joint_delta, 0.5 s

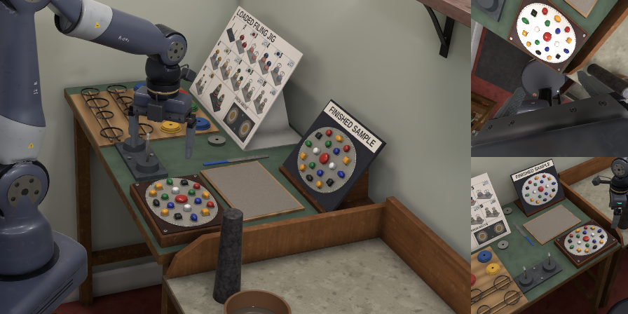R joints 27 12 103 0 65 -34, 360 -153 215, 0 1 -100, 11 -99 -1, 110. Torso joints 505. Camera -943 -818 972, 83 32 -47, 39 -92 7

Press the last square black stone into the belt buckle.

done
